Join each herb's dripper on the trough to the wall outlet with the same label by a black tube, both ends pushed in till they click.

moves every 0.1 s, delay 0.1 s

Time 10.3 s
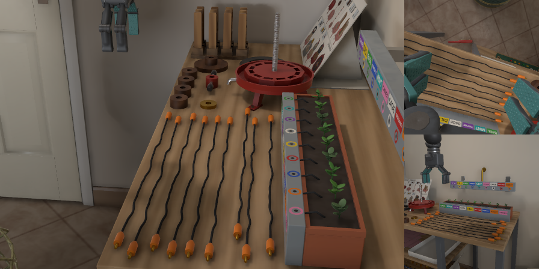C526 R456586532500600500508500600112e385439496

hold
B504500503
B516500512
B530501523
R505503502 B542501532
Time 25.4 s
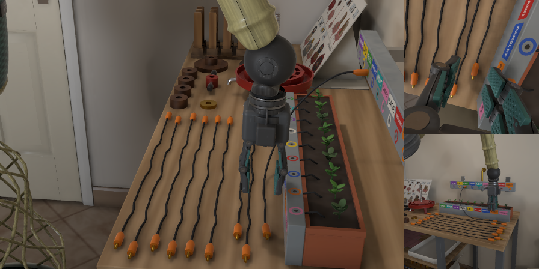C526 R527633469499600500599501490046e466472482

R500501500500500500484
R502513501500498499500
R505529501500495499480
R506539500500495500500
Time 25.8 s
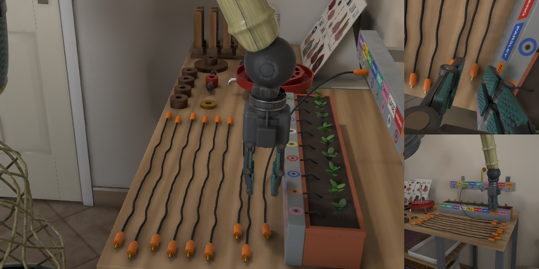C526 R527635469500600500600500491029e467474482

R506540500500496500500
R503529500
R500517501
R499509501
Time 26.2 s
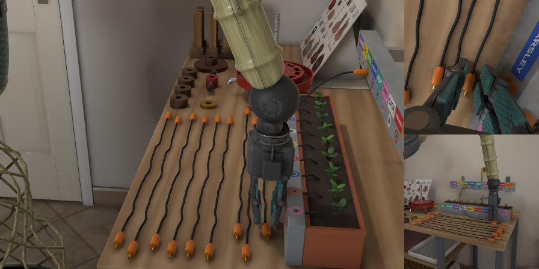C526 R530651469500600500600500496021e475486480

R499508501
R500507500
R500506500
R499505500
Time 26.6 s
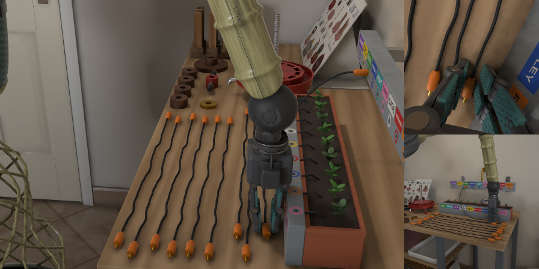C526 R530654469500600500600500496021e476489480

R499503500
R499502500
R499502500500499500500
R499502500500499500490
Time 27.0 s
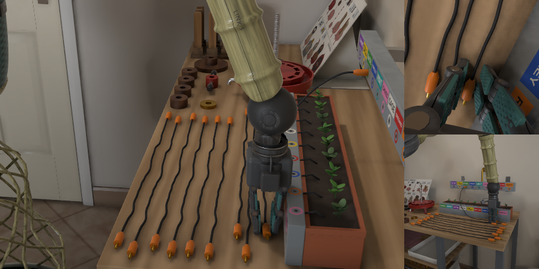C526 R530655469501600500600499496021e477490480

R500502500500500500479
hold
R500502500
hold
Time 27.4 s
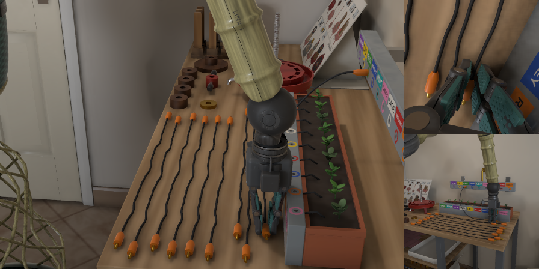C526 R530656469501600500600499497013e477490480

hold
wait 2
R496474501
R493446501e476455502
R492431502e469447503
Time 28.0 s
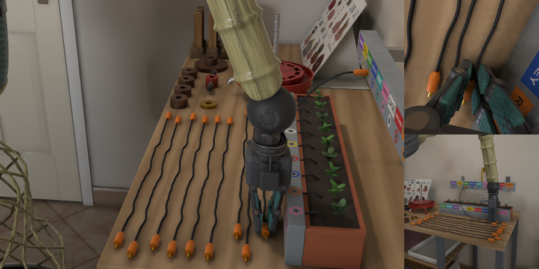C526 R529652469501600500600499497013e475487481

R491432503e467450504
R494434506501502501500
R496437512504504501500
R499442525509508499500
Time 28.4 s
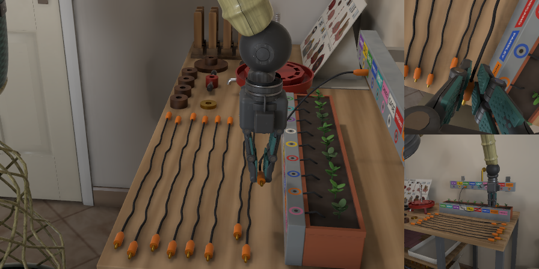C526 R526624470501600501600499496013e461465482

R502449538513512497500
R508464551517517493500
R513478560520521490500
R515488562520522487500
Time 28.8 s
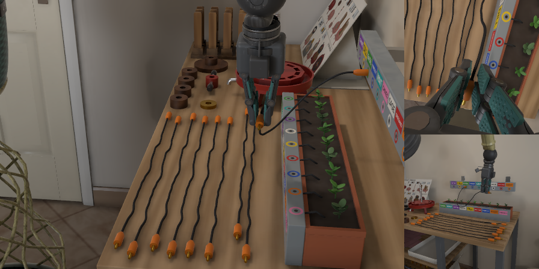C526 R527603485508598517597495478013e447452477

R516490561519523485500
R514492557517522484500
R513492553515521485500
R512493549514519486500
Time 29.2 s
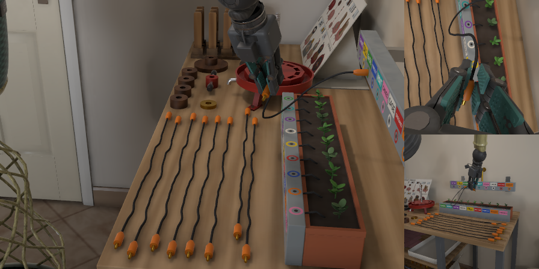C526 R533598511536587535583487446013e444454464

R512493548514518487500e514540454
R512493547514517487500e520547460
R512492548513516487500e526552468
R512492548514514487500e530555478
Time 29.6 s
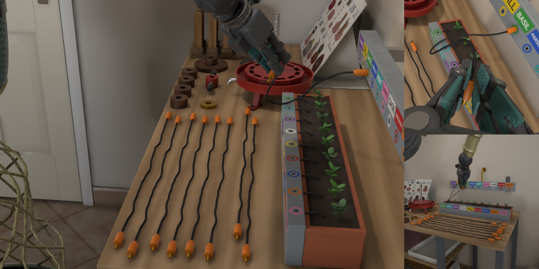C526 R539596532561571536562486423013e450468448

R511492549514513486500
R512492551514513485500
R513492554514512484500
R514496557514512482500e541549538
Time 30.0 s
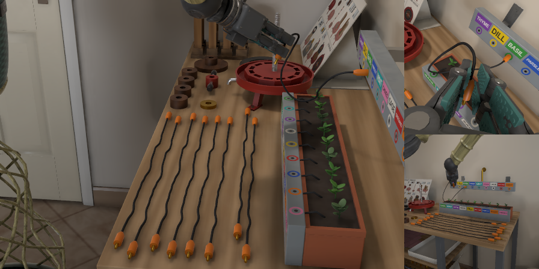C526 R544592552580551533543492410013e464488446

R513503555513512480500e541549551
R512520546510511480500e539555556
R510537534507509482500e534562554
R506552519505507484500e527566546
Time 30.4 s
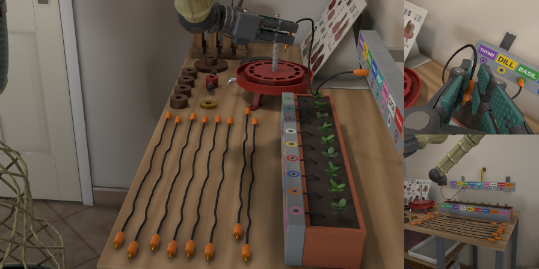C526 R550595574594523525526499403013e480509465

R504559508504506487500e519563536
R502555502502504491500
R501542501501503494500
R500522501501502496500
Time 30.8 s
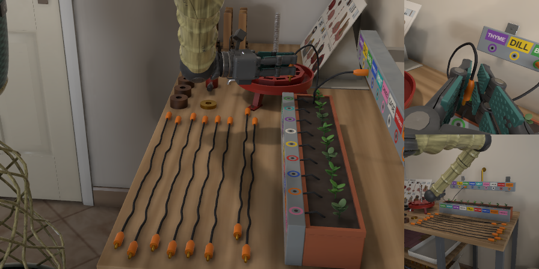C526 R552618579599503517517500401013e489534481

R499508500
hold
hold
R498505498499500501500
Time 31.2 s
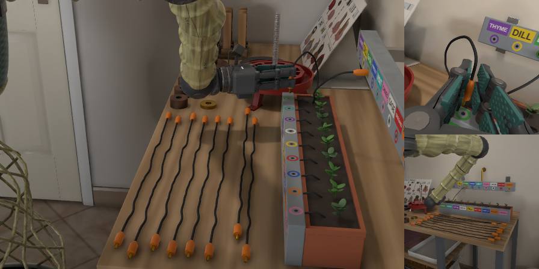C526 R552623579599500515515500401013e490540484

R497509497
R497509497
R499507499
R500506500
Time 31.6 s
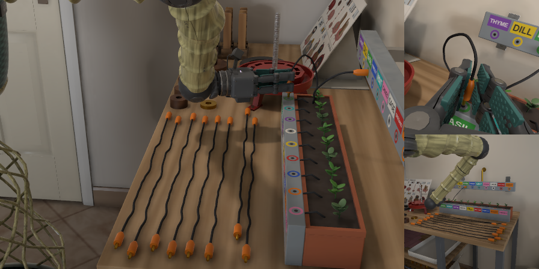C526 R551626578599501515515499401013e490542483

R500506501
R499505500
hold
hold
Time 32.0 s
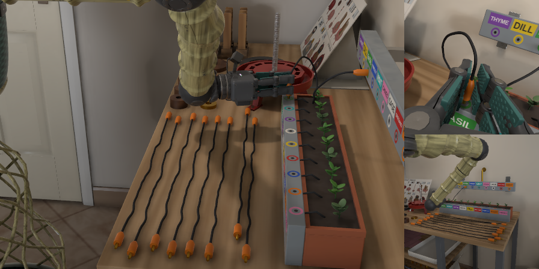C526 R552628578599500515515499401013e490544484

R500508500
R500512500
R500516500
R500519500
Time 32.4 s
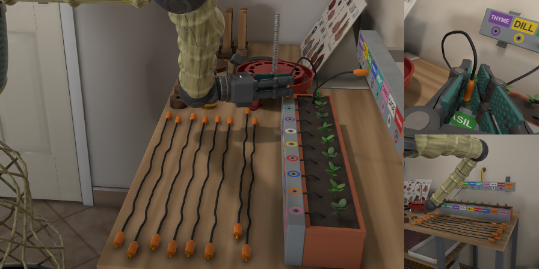C526 R552629578599499515515499401013e490545484

R500521500
R500521500
R500517500500500504500
R500515500
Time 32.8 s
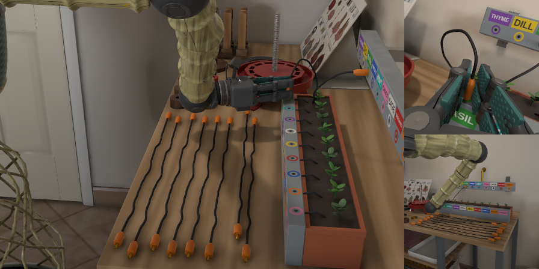C526 R551631578599497515515499401013e490547485

R500509500e501496500
R500502500
R500501500
hold
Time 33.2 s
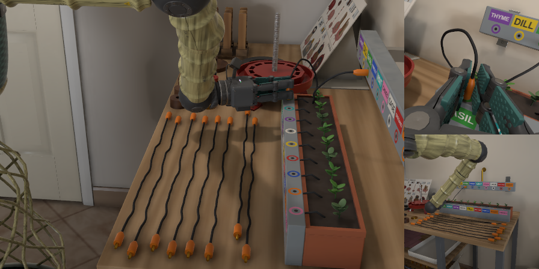C526 R552631578599498515515500401013e490546485

hold
R500500500500500500500
hold
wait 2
R500500500500500500513
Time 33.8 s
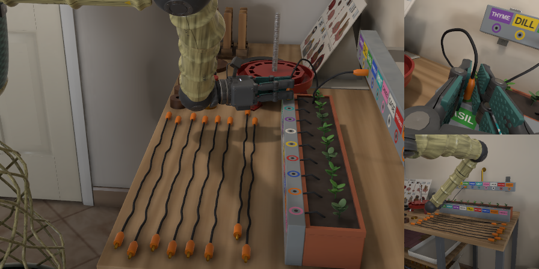C526 R552631578599499515515500401013e490546485

hold
hold
hold
R495499500500500501500
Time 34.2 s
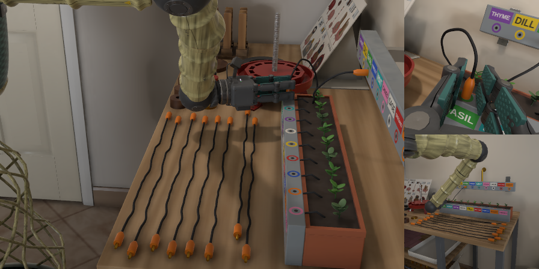C526 R552631578599499515515500401026e490546485

R484498498
R473491496499500503500
R465478495498500511503
R467464495497500518504
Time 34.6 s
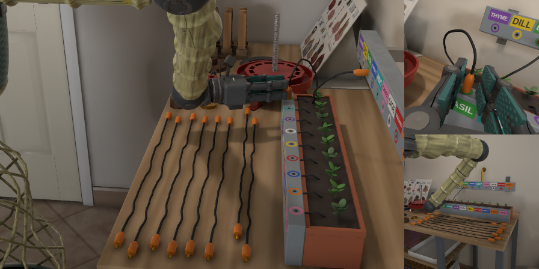C526 R545629577599502515515500401026e490544483

R476455496496500523500e488441472
R486455499496498525500
R491461501495492524500
R493471501495485520503
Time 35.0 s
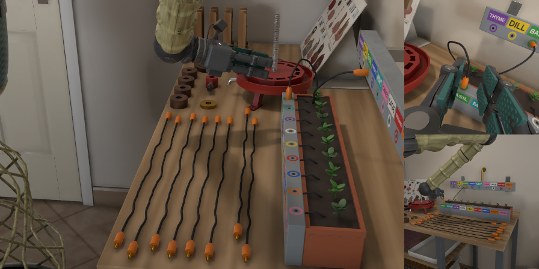C526 R535613575593532515516499401030e485522471

R496484502496479514500
R499494502497475509500
R500499503497474507500
R500500502497474506500
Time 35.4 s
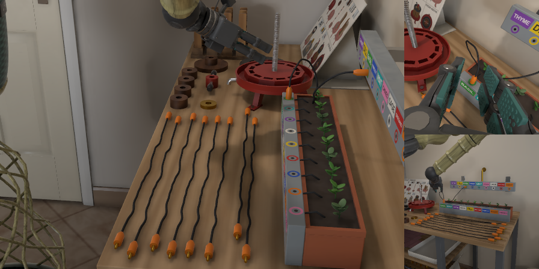C526 R533605576577553536543499410033e477507457

R500500502497474505500
R500500502496475505503
R500500502495475504503
R500500503495474504500
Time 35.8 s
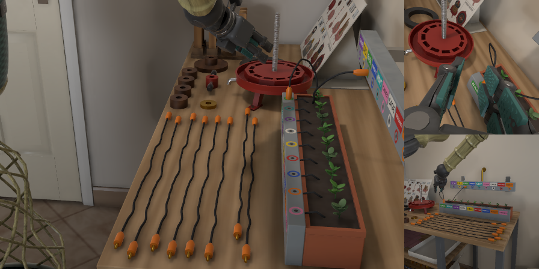C526 R533605577555560558573499432036e472500451

R500500502495474504500
R500499501494474503500
R500500500493473502500
R500500501492471502500e503486532
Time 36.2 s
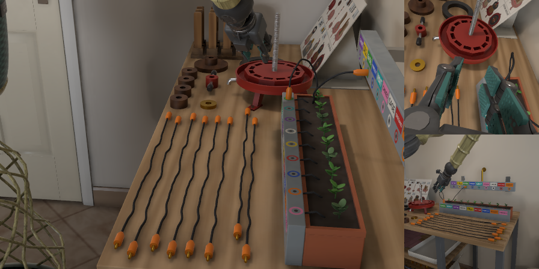C526 R532605578527567569593499464036e470488460

R500500501492469502500
R500501500492468501503
R500501501492467499500
R500501502491466498500
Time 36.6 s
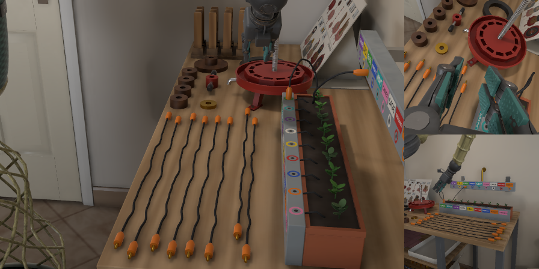C526 R532605578495575566600499509036e472485472

R500501502492466497500
R500501502492467496500
R501501501493467495500
R501500501494466495500
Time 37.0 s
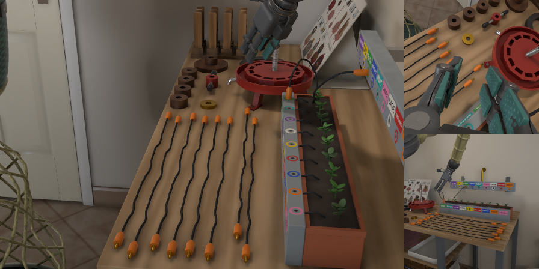C526 R532605578469583547583499556039e476488487

R501501501494467494500
R501501502495467493503
R501500502496466492500e501503524
R501500501497466492500
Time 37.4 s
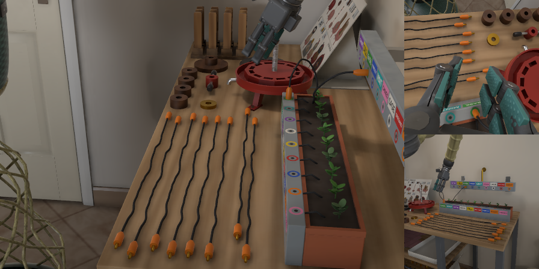C526 R533606578460589521546500589042e478490501

R501500501499466492500
R502500502500467492500
R502500501500467491500
R502500501501467491503e497494506
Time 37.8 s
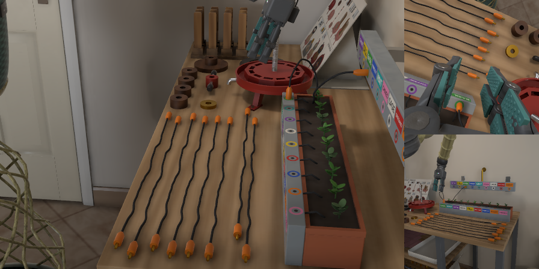C526 R534606579466594500496499600042e478490508

R502500502502467492503
R502500501503467493500
R502500501504466493500
R501502502506466494500e499497486
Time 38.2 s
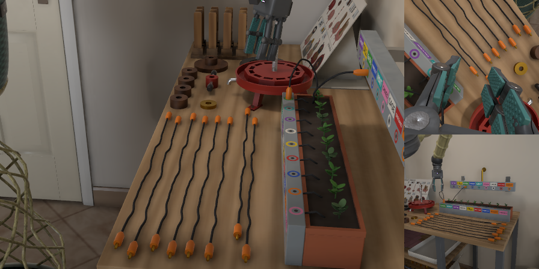C526 R535606579481598489449500586045e476487510

R501507502506467494500
R502518501507467495500
R502535502507467496500e512523482
R501547502507470497500
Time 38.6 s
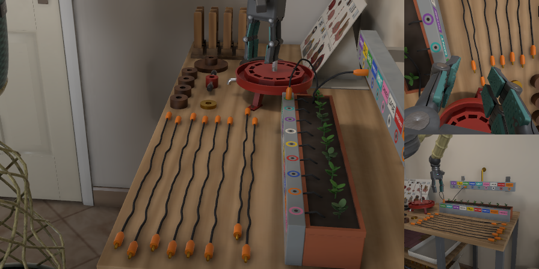C526 R536609580495600492413500550045e477487504

R501547501506478499500
R500535501504485499500
R500518501502493499500
hold
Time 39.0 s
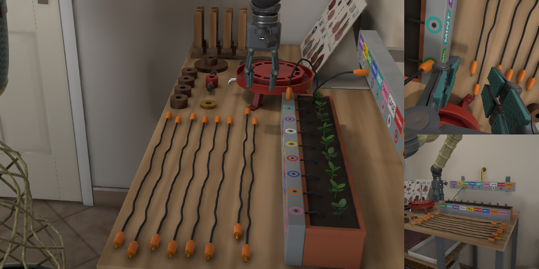C526 R536628580499600499401500516045e482500500

hold
hold
R500507500501498500500
R500512500501496500500
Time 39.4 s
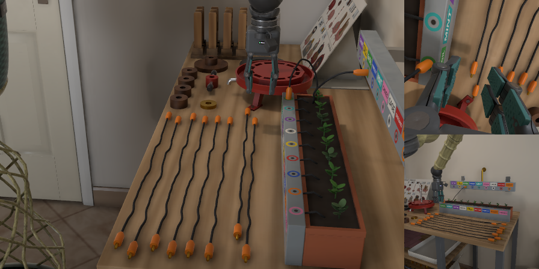C526 R536629580500600499401500515045e483501500

R500510500501497500500
hold
hold
hold
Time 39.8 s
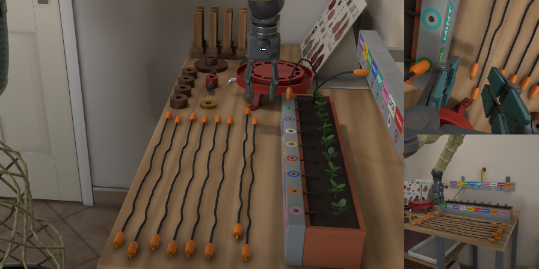C526 R536633580500600501401500511045e484503499

hold
hold
R496516501499500500485e504512502
R493533501499500500477e506519507
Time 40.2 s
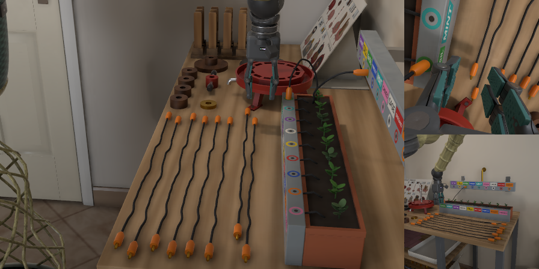C526 R536633580500600501401500511045e483503499

R494542501e507522511
R496539501e506521510
R497529500e505518508
R499518500e503512505
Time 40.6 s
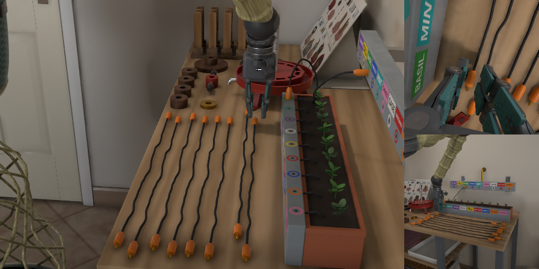C526 R534648581500600500401500511022e486512503

R500509500e502507502
R501506500
R503502499
R504501499
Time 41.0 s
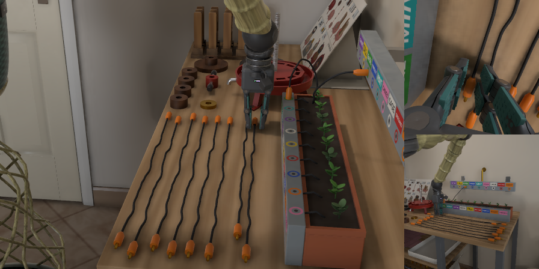C526 R534654581500600500401500511022e487516504

R503502500
R501505500
R500505500
R500503500
